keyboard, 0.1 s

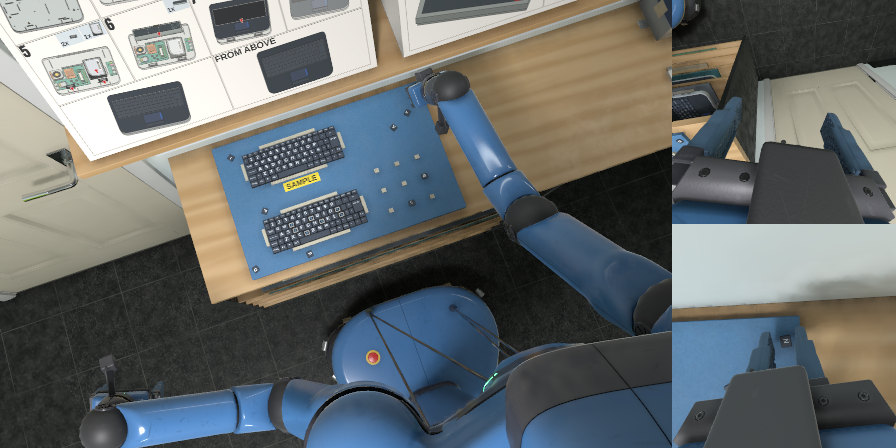R 172 1299 561, -19 90 39, 90 0 44, 26. L -431 1174 -134, -16 97 16, -99 -16 -3, 94. Base. Camera 1342, -2 98 17, 100 2 0

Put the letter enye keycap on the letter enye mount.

R> a1 f1 w2
